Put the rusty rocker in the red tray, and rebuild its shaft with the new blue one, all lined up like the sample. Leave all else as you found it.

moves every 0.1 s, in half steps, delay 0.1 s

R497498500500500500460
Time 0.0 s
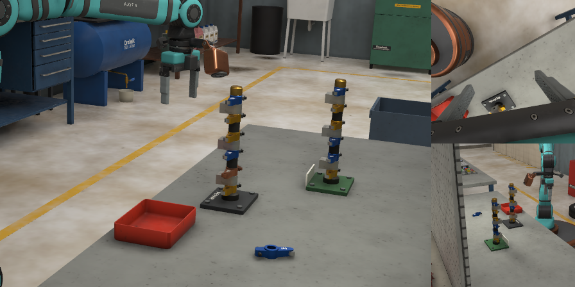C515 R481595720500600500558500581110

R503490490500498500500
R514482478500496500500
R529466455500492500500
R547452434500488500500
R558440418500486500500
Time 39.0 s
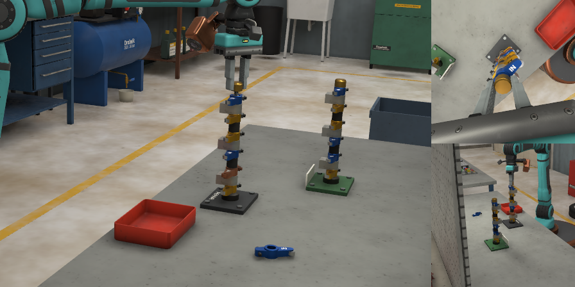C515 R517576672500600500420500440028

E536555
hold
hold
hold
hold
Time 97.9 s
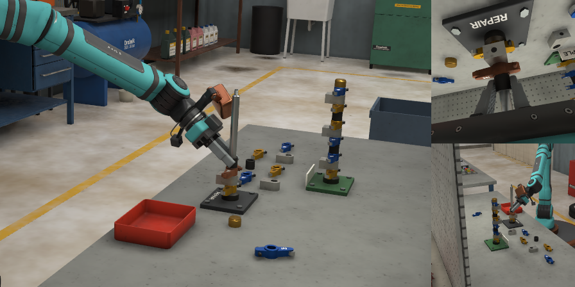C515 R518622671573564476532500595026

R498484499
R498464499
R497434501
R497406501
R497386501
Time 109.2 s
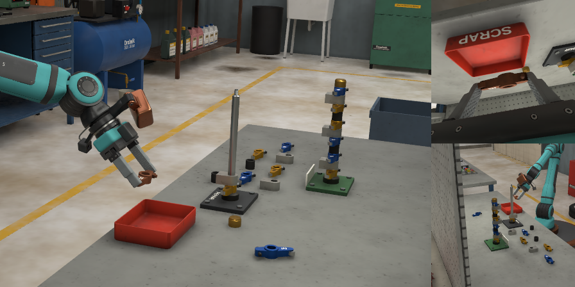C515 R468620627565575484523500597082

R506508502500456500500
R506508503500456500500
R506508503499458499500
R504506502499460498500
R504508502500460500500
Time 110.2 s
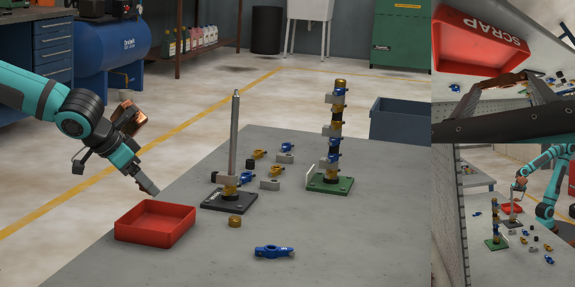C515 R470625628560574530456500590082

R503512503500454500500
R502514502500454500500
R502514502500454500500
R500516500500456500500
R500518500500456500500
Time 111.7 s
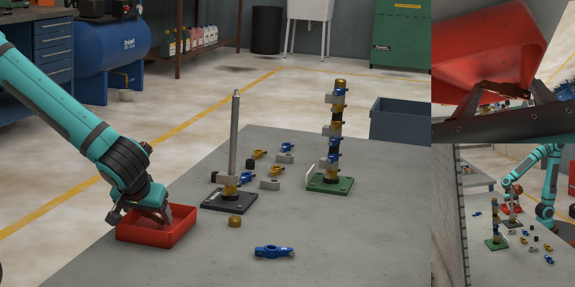C515 R471643629520574564405499531072

R499498502498500499460
R497498501498500499460
R500498500500500500460
R500498500500500500472
R497498501
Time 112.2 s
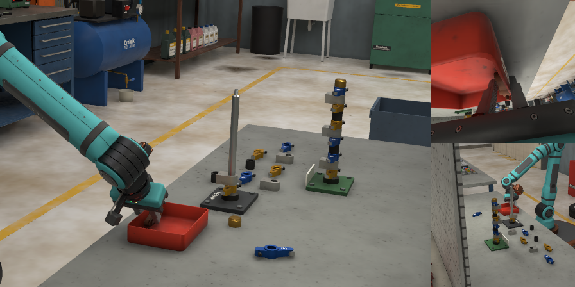C515 R471644629521575563405500531022

hold
hold
hold
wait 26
R491498504
R484498504
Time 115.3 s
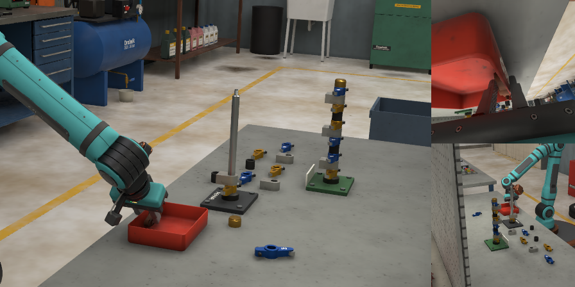C515 R471644629521575563405500531022

R475498506
R474498505
R474498505
R476498504
R484498504
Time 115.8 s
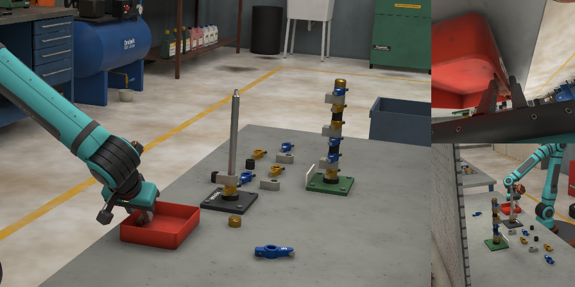C515 R466644630521575563405500531022

hold
R497498501
hold
hold
hold
hold
R498498499
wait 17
R498498499500500500540
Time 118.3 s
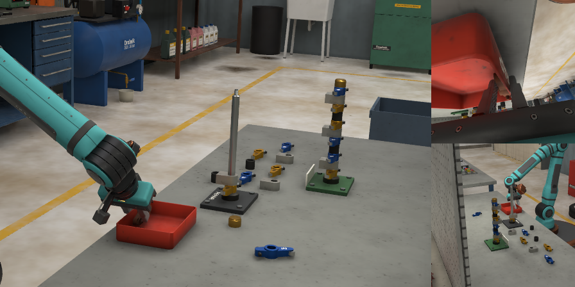C515 R465644630520575563405500531022

R498498499500500500540
R498498499500500500540
R497498501500500500520
hold
R499484502
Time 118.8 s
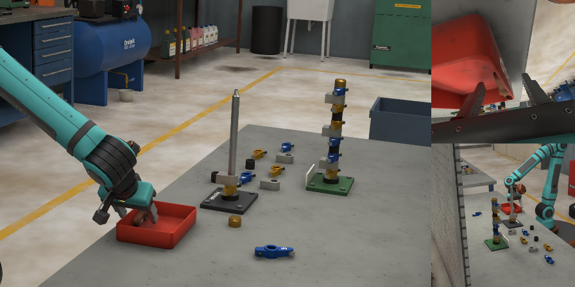C515 R465644630520575564405500531065

R499466502
R505438496
R514416492501498498500
R542426477501492498500
R572458459504486498540
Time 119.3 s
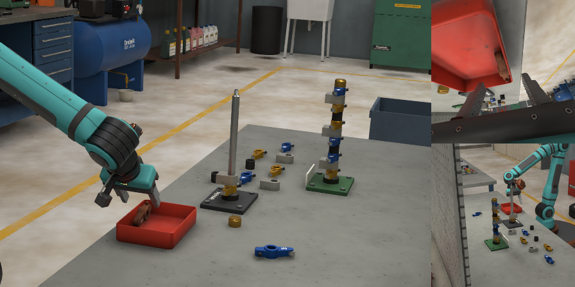C515 R466632629520574564405500530065

R596488445506484499500
R605500440507482500500
R605504440506482499500
R604504441506482499500
R603502440504482498500
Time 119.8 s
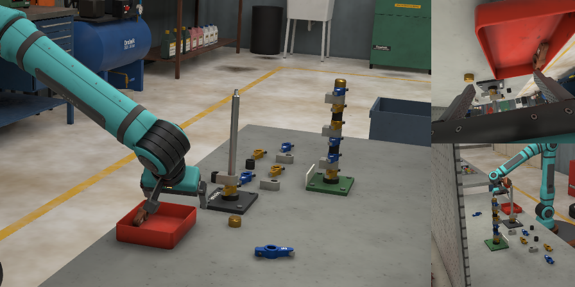C515 R489629616511571569401500516105

R602502441507482498500
R604504442507482498500
R603504442507482499500
R602502440504482499500
R601502439504482499500
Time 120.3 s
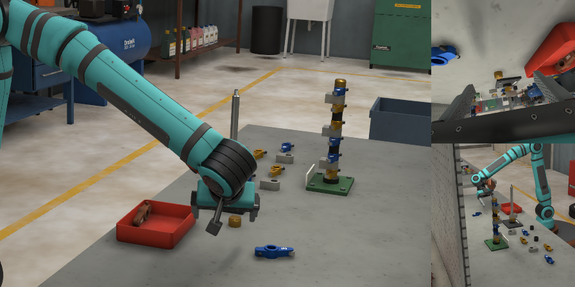C515 R514630602501568574400500501105

R598502441506484501500
R598502444507484500500
R581502452504486499500
R560500464503490498500
R534498480502494499500
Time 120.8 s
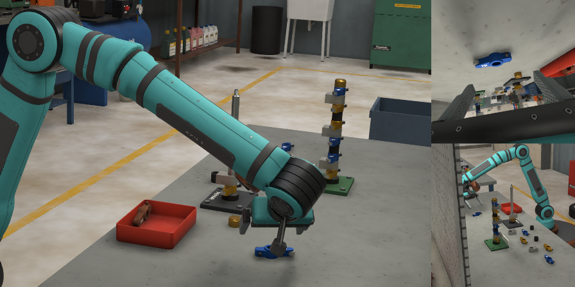C515 R536631589491565576401500488105

hold
hold
hold
hold
R496514509
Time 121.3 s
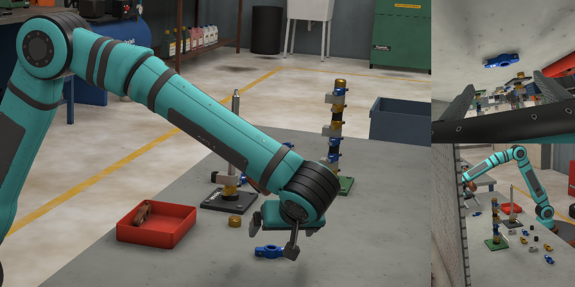C515 R539631587489564576401500486105

R496530521
R493550533
R492558539500502500500
R492552534
R493538525
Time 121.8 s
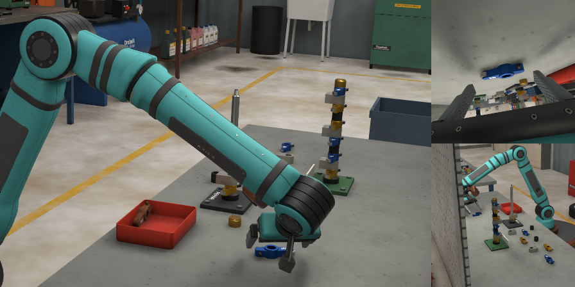C515 R538641593490564576401500487105

R498520513
hold
R498498501
R497496499500500500460
R497496499500500500460
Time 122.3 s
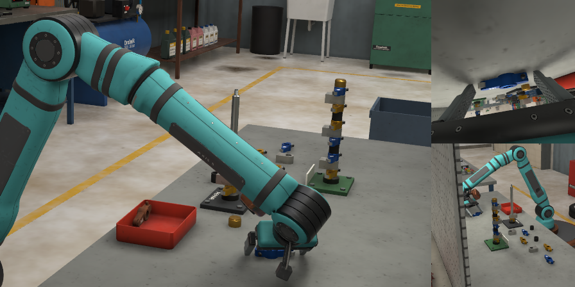C515 R538645596490564576401500487105

R497496499500500500460
R497496499500500500460
R497496499500500500490
R498498501500500500490
R498498501500500500490
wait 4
R497480499
R497458502500502500500
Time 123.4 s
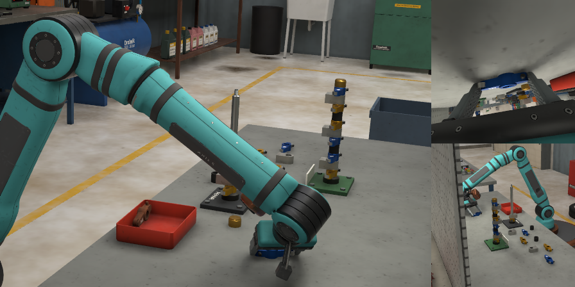C515 R538645596490564576401500487082

R494428515499510498500
R492410530502520499500
R489402551502536499500
R485406565502548499500
R482408573499554498500
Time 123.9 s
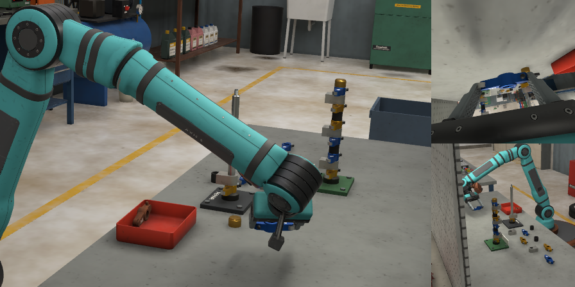C515 R537630601499564577400500499082

R482408574499556498500
R482408574501556499500
R483408573501556498500
R482408572501558498500
R482408572501558498500
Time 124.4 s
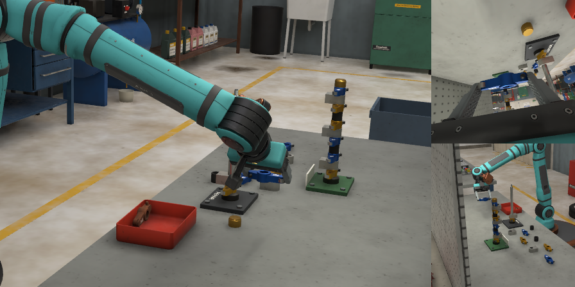C515 R534609618532565569409500542082

R480408570501558498500
R481410569501556498500
R480414567500556498500
R478418566500554498500
R480430560500550498500
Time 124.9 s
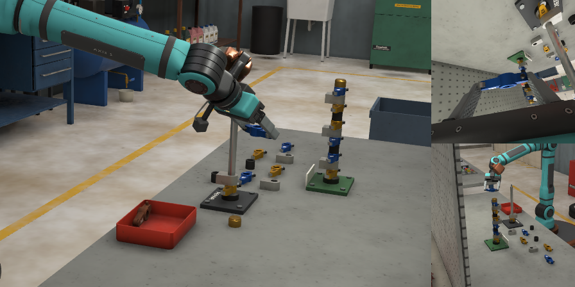C515 R530589635559565548437500578082

R481444555500544498500
R483456551500540500500
R482462549502540500500
R480468547502540499500
R481472547501538497500
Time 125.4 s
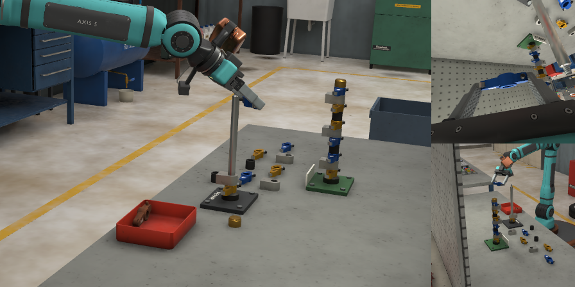C515 R526577648572565523470500595082

R481476547499538498500
R481480550500542500500
R477484555500548500500
R474484561502552499500
R475488559500550497500
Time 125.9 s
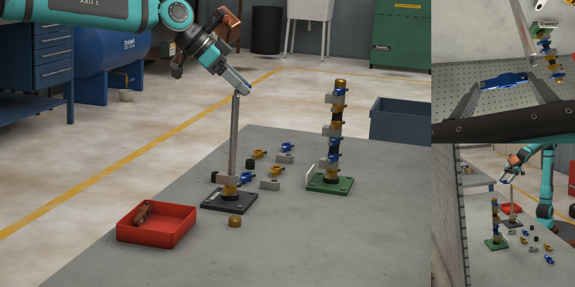C515 R521572660576565498503500600082

R478492549500542497500
R483494531500528497500
R490496513500514500500
hold
hold
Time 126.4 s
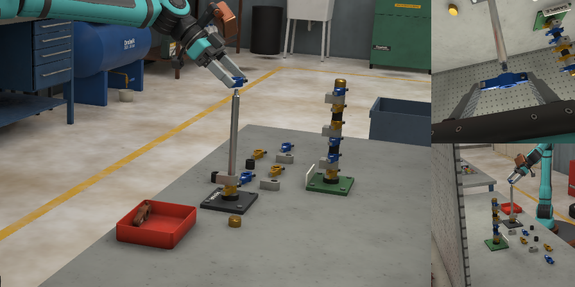C515 R517571669573564476531500595082

R497498501
hold
hold
R498508499
R498520499
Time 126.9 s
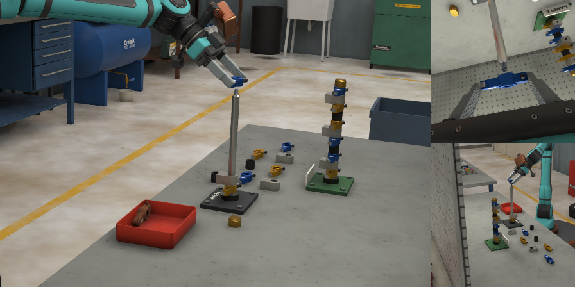C515 R517571670573564476532500595082

R498524499
R497520501
R497514501
R497510501
R497508501
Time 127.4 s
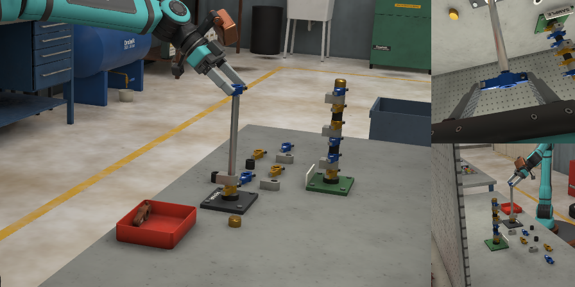C515 R518576670573564476532500595082

R496506499
R496508499
R498512499
R498526499
R497542501
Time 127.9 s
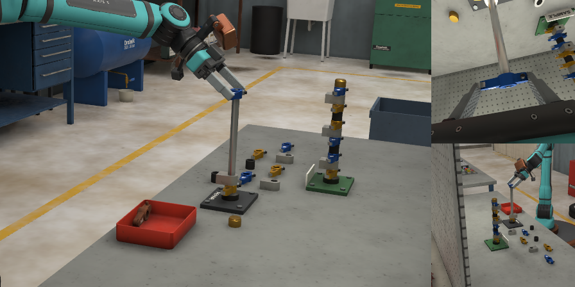C515 R518579670573564476532500595082

R497568501
R497588501
R498604499
R497610501
R497610501
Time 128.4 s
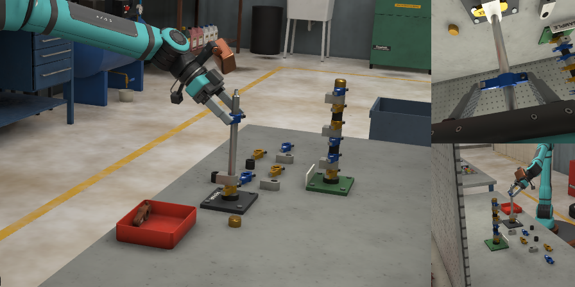C515 R518596670573564476532500595082

R497608501
R497600501
R497588501
R497564501
R497544501
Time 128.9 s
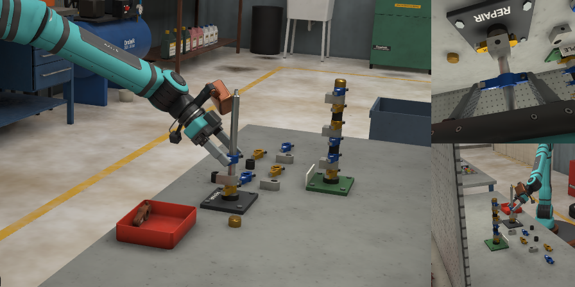C515 R518621670573564476532500595082

R497520501
hold
hold
R497498501502500501523
hold
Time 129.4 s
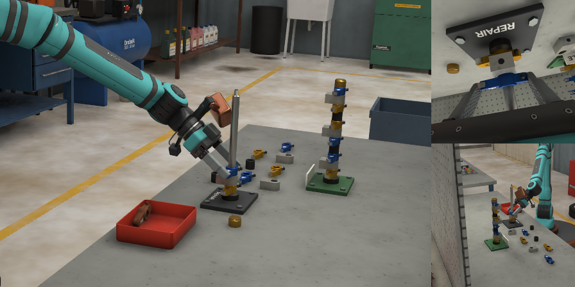C515 R518627670573564476532500595082

hold
R498496499500500500500
R496494499
R483484503
R468472512
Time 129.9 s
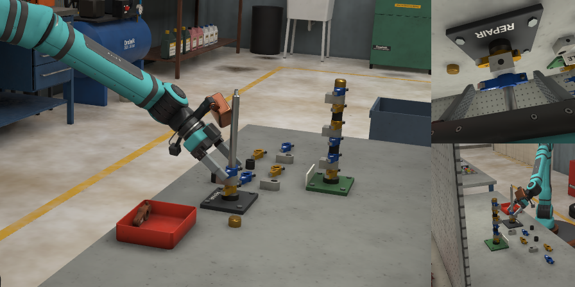C515 R518627670573564476532500595105

R448460530
R439460553500500500460
R447484580500500500460
R464510602500500500460
R477532615500500500470
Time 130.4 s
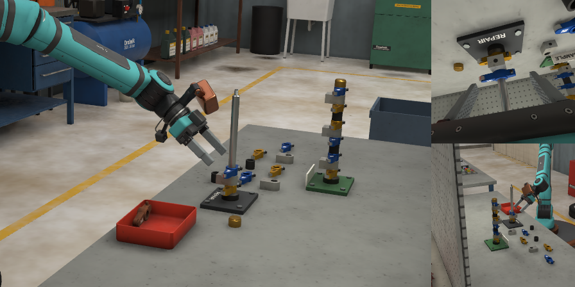C515 R507620679573564476532500595082

R480538617
R482536616
R482532609
R484526588
R486518563
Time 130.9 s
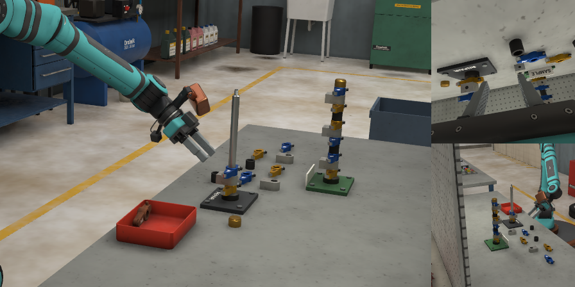C515 R503628706573564475532500595052

R492508533
hold
hold
hold
R508514496
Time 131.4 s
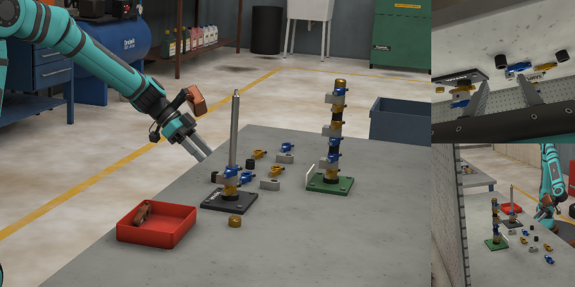C515 R501631714573564476532500595052

R519532494
R531552490
R535558488
R530552489
R521538490
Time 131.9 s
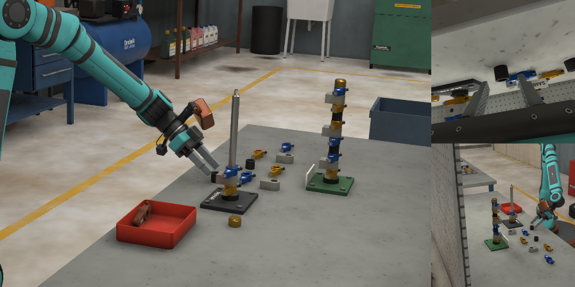C515 R507641712573564476532500595052

R511518495
hold
hold
R497496501500500500460
R497498501500500500460
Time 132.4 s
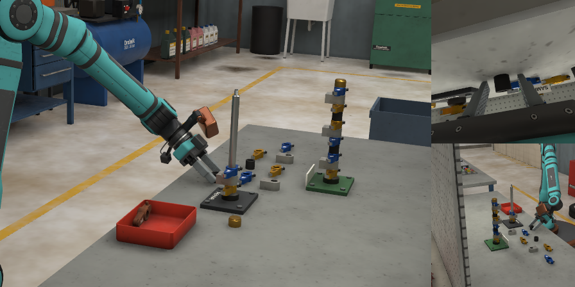C515 R510645711573564476532500595051

R497498501500500500460
R498498499500500500490
R498498499500500500490
R498498499500500500490
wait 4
R498478499
R498456496
R499422487
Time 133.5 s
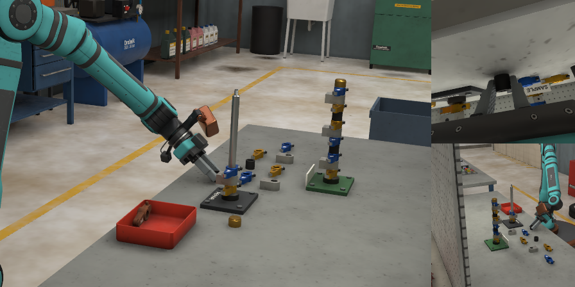C515 R510643711573564476532500595026

R501400477
R506384463
R508384452
R510382446
R510384444
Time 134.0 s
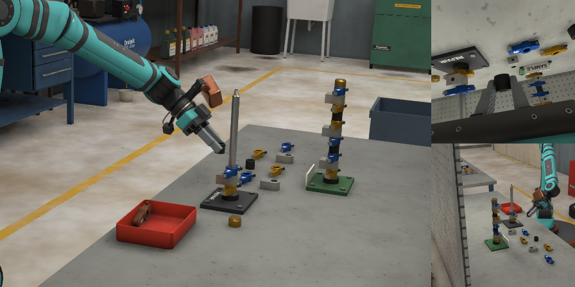C515 R511620704572565476532500595026

R511384445
R511386445
R510384444
R510384444
R510384444
